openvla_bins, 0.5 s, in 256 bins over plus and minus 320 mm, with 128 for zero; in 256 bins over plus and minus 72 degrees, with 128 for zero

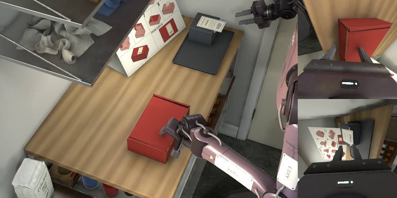R 391 -346 1845, -80 7 60, 46 72 52, 30. L 82 139 1529, -27 27 92, -82 -56 -8, 72. Base. Camera 2135, 0 -66 -76

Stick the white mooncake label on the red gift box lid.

123 133 136 134 118 136 60 120 113 115 125 131 137 84 128 128 128
